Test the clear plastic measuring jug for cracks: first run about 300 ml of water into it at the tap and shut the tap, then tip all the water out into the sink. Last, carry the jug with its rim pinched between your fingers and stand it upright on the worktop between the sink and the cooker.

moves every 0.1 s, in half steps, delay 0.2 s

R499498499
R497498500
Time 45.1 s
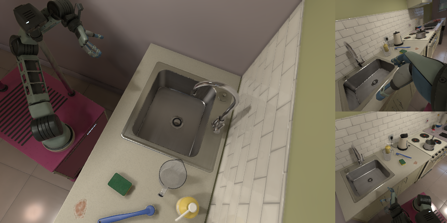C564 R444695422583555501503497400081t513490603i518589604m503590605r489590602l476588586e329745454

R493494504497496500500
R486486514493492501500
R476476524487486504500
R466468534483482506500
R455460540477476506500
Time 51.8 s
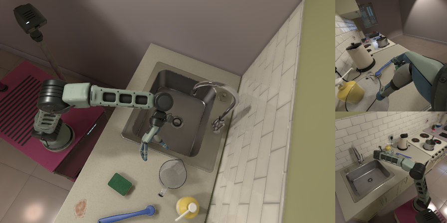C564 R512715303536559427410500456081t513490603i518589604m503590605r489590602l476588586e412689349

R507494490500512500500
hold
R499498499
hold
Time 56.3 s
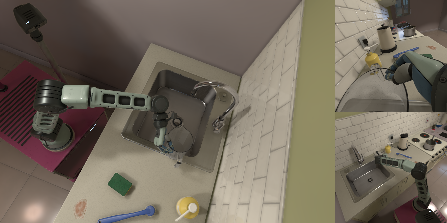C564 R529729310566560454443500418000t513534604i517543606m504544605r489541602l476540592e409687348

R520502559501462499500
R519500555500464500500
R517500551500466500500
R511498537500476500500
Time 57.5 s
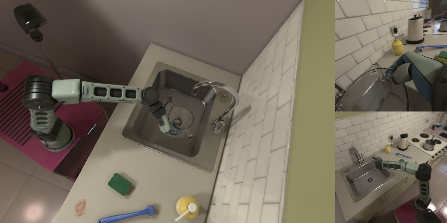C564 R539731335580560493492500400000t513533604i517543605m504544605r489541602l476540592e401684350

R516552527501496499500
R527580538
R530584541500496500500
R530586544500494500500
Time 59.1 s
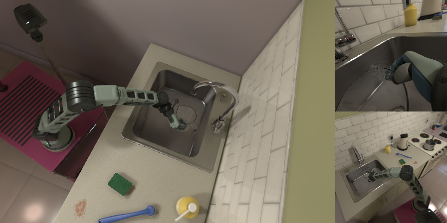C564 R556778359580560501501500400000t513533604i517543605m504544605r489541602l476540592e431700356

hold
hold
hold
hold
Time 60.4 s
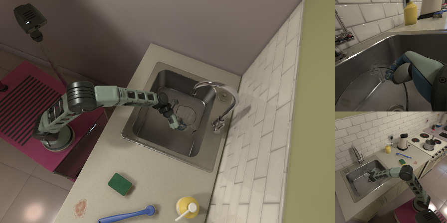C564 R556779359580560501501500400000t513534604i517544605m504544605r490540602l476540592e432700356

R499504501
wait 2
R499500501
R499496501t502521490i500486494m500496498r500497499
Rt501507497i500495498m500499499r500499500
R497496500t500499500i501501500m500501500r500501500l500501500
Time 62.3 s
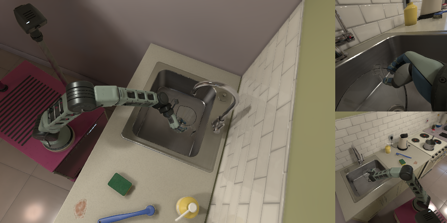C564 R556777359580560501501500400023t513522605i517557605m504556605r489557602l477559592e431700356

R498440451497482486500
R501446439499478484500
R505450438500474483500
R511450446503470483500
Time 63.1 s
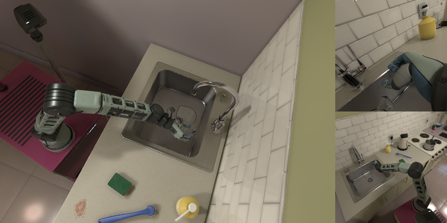C564 R559753342586543526529499404032t513517604i517562605m504561605r489562602l477563592e416691346

R547452473514460506500
R555448479509456508500
R566444490499452507500
R571444494489452506500
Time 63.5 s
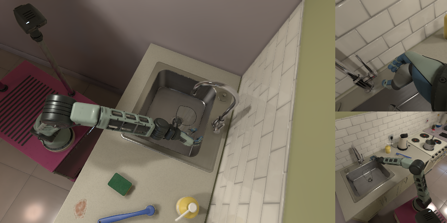C564 R568743335575538554555511417032t513517604i517562605m504561605r489562602l477563592e418693335

R569448498479454502500
R561454498475458497500
R545464500480468494500
R527476501487480493500
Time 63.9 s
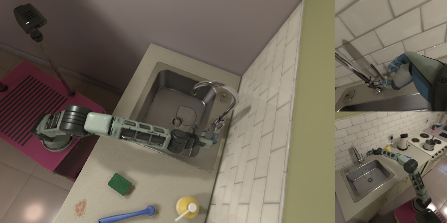C564 R582732334550546573579509440032t513517604i517562605m504561605r489562602l477563592e434705330

R510486501494490494500
hold
hold
hold
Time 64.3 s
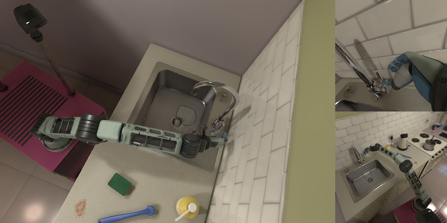C564 R589728334539553575589500454032t513517604i517562605m504561605r489562602l477563592e444715327

hold
R511504523t500503500i500497500m500497500r500497500l500497500
R526514542t500506499i500496499m500499500r500494500l500494500
R529520548t500503500i500496500m500498500r500497500l500497500
R523516539t500504500i501495500m500496500r500496500l500496500
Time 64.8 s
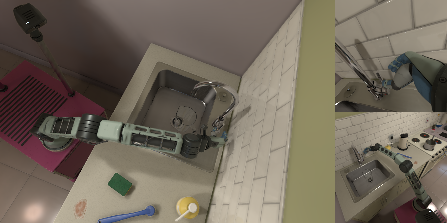C564 R590728335539553575589500454032t513517604i517561605m504561605r489561602l477563592e445716328

R514512528
R507508518t500501500i500499500m500498500
R501500507t501511497i500494498m500498499
Rt500501500i500499500m500498500
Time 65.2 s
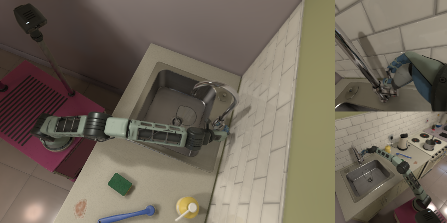C564 R595732344539553575589500454022t513522604i518556605m504557605r489556602l476558592e450719332

Rt500506499i500496499
Rt499497502i500500501r500497500l500496500
Rt499501501i500497500m500496500r500495500l500494500
R497498500t500501501i500497501r500495500
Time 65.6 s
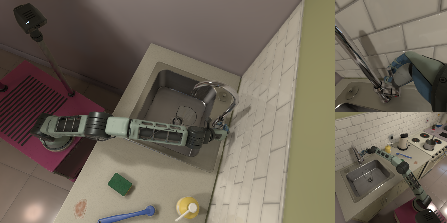C564 R596733345539553575589500454015t513527603i518553605m504555605r489555602l476557592e450720333

Rt500504500i500496500m500496500r500495500l501495500
Rt500505500i500496500m500496500
Rt500504499m500499500
Rt501513495i499493497m500497498r500499500
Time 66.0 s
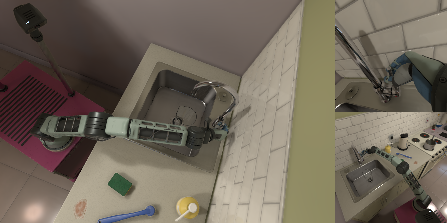C564 R596733345539553575589500454010t513528604i518550605m504551605r489550602l477551592e450720332

Rt501515494i499493497m500496498r500496500l500496500
Rt501507498i500497499m500498500
Rt501509497i500498500m500497499r501497499
Rt501512496i500497499m500496499r501496498
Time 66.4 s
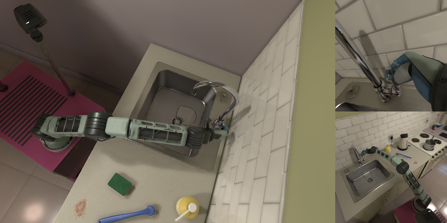C564 R596733345539553575589500454002t513532604i517544604m504549604r489548602l477549592e450720333

Rt501514494i500496498m500496498
R497496500t501515494i500495498m500495498r500497499l500499500
R496496501t501513495i500496499r500498499
R484498504497494494500i500497499
R469500509497488489500t500511496m500496498r501497499
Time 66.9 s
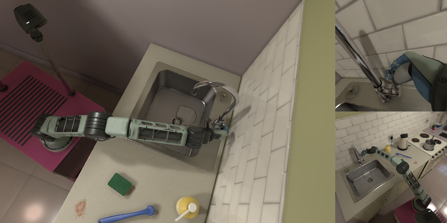C564 R596733345539553575589500454000t513533603i518543604m503549605r489547602l477545592e450720333

R460504512497484486500t500508497i499495498m500494497
R459510513496482484500t499506498i499495498m500493498r501495498
R458516514496482484500i499496499r501495498
R459522516497482486500t500506498m501493498
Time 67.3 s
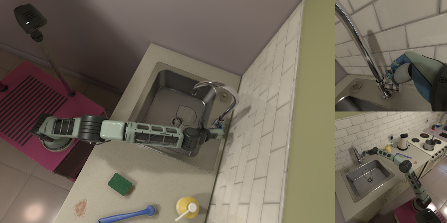C564 R590733347537552577592490462002t513534603i518545604m503552606r489551604l477544592e445716328

R463526514499482487500i500498499r501494498
R470528513500484489500t501507498i500499499r500494498
R480522511t502507498m500493497r500494498
Ri499500500r500494498
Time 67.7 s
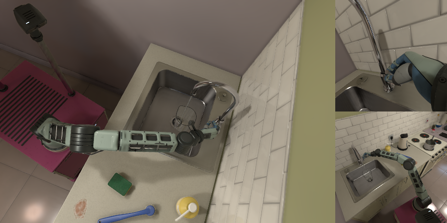C564 R583736349534550580594477474007t512530605i518545605m504554607r490556604l477544592e439714316

R496512510503496503500t502508497i499496499m499492497r500494498
Rt502509497i499495498r500494498
Rt502510497i500493498m499491497r500495498
R496510507m500490497r501496499
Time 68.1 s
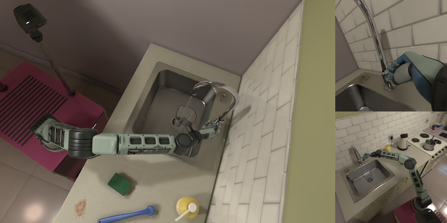C564 R582737349534549580594475476008t512531604i517547605m504556607r489559603l477544592e438715312

R496510507t502511496i500493497
Rr501497499
Rt501509497r500497499
hold
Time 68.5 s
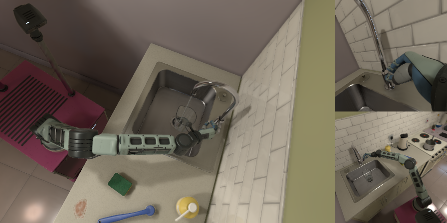C564 R581738349533549581594475476007t512532604i518546605m504556607r490559603l477544592e438715312

hold
hold
hold
Rt502509497m499488496r500497500
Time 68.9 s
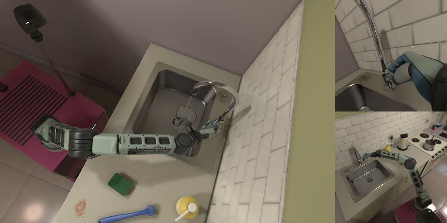C564 R581738349533549581594475476006t512533604i518546605m504556607r489560602l477544592e438715312

hold
hold
hold
hold
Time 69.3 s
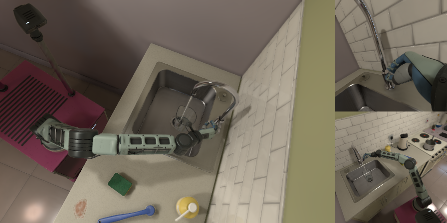C564 R581738349533549581594475476006t512533604i518546605m504556607r489560602l477544592e438715312

hold
hold
hold
hold
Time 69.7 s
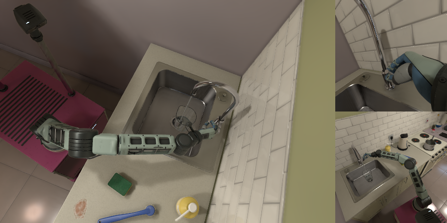C564 R581738349533549581594475476006t512533604i518546605m504556607r489560602l477544592e438715312

hold
hold
hold
hold
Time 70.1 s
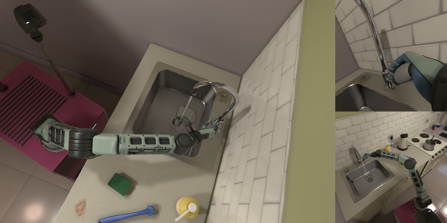C564 R581738349533549581594475476006t512533604i518546605m504556607r489560602l477544592e438715312

hold
Rt501509496i499493497m500488495r500498500
hold
hold
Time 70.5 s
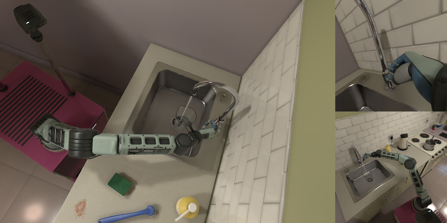C564 R581738349533549581594475476006t512533604i518546605m504556607r489560602l477544592e438715312

Rt502511496i499492497m500486494
Rt502515494i499490496m500485494
Rt502517493i499489495m500484493
Ri499489495r501497500
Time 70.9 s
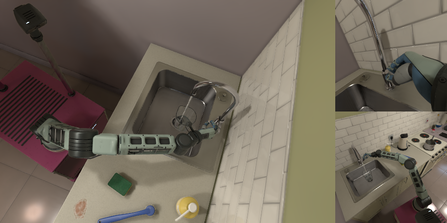C564 R582738349533549581594475476006t512533603i518546604m504556607r489560602l477544592e438715312

hold
R504500501501504507500r501496500
R517490497503510514500i498490496r500495499
R527482490504516518500t504517493i499493497m500487495
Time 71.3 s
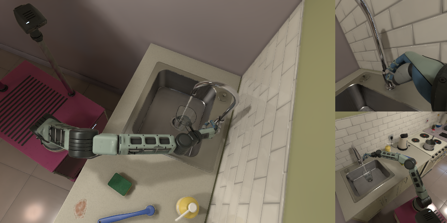C564 R582738350533549581594476476004t511534603i518544604m504555606r490561602l477544592e438715312

R532478487504518518500t505520492i499498499m500491496r500498500
R535478484503518517500
R535482484503518517500
R537488483506518517500t504518493m500494497r500498500
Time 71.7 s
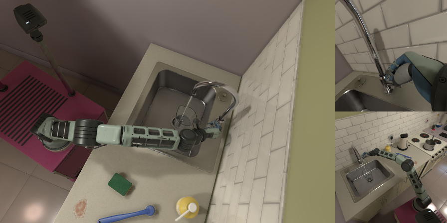C564 R588735348536551578593488465001t510531604i517540602m504550605r490557602l477544592e441714322

R540492480506518517500t503516494m500495498
R532494481503516514500
R520498489501510507500t502515494i500498499m500497499r500498500
R507498493500504503500t501515495m500499500
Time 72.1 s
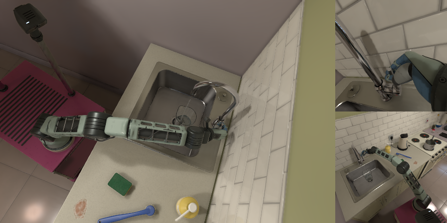C564 R596733345539553576589501454000t512532604i517541603m504547604r490555602l477544592e449719332

Rt502515495i500500501
Rr500499500
Rr500499500
Rt500502500i501507502m499502502r500498500l500501500
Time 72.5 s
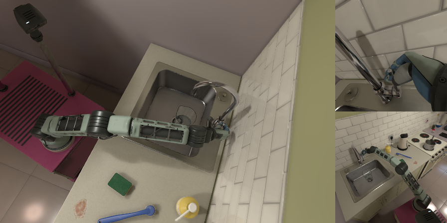C564 R597733345539554575587503451001t512529605i517540603m504545603r490554602l477544592e452722335

R499498496500498497500t500503500r500494500l500504500
R490498499499496496500t500502500i501508502m499503502r500497500l499506500
R487498501499496496500t500497499i500511501m500509500r500505500l499511500
Rt500495499l500509500
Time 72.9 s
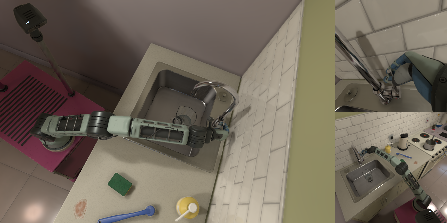C564 R597733344540553575588502452007t513527606i518546605m503547605r490550602l477546592e452722334

Rt500494499
Rl501503500
Rt500499500l500502500
Ri500501500
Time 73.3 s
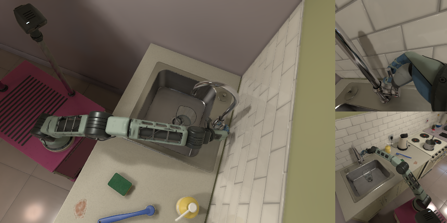C564 R596733344539553575588500453019t513523604i517555605m503555605r490556602l477556592e450720333

R493492493t500495500i500505500m500505500r500505500l500506500
R486482480t500498500i500503500m500502500r500502500l500502500
R474472466t500495500i500505500m500505500r500505500l500505500
R463468458
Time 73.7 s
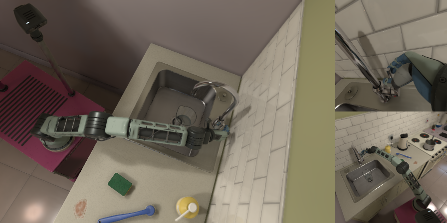C564 R595732343539553575588501453024t513521604i517558605m503558605r490558602l477560592e450720333

R450486465506510503500
R438514483513526507500
R431536499516538507500
R425548502513542504500
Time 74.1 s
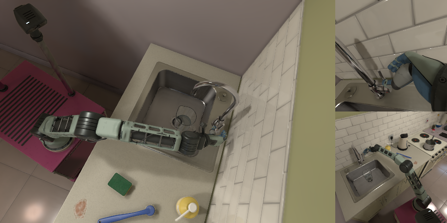C564 R587729336543551574586503449031t513518604i517561606m503561605r490562602l477563592e443713329

R426552506508540500500
R435550512501536496500
R442548516494534492500
R451544519490530490500
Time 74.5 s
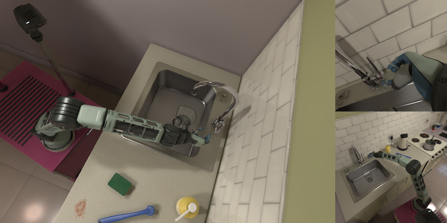C564 R572739336563546563566510426032t513517604i517562606m503561605r490562602l477563592e424697336

R458544526486530492500e478484548
R463540528480532494500e490490567
R469538534477536503500e500496582
R473538541475538511500
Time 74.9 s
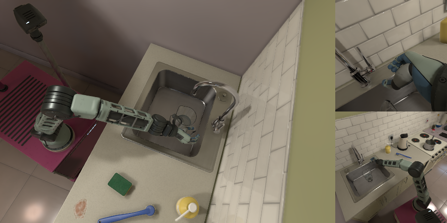C564 R562749340578546542547499412032t513517604i517562606m503561605r490562602l477563592e416691344

R479538550480540520500
R483540554490542524500
R488540558503542525500
R492538557513540524500
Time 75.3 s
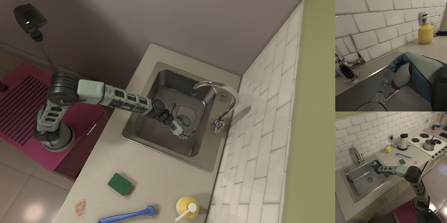C564 R557759347581558510521488403032t513517604i517562606m503561605r490562602l477563592e417691360

R493530544516532518500
R496520530513520513500
R497506517510510507500
hold
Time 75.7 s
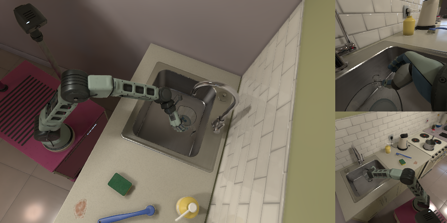C564 R555767357571570495496497400032t513517604i517562606m503561605r490562602l477563592e425696367

hold
R499502501500502500500t500501500i500498500r500499500
R501522504500506500500t500504500r500496500l500496500
R504542507499510499500t501511498i500494499m500498500r500494500l500494500
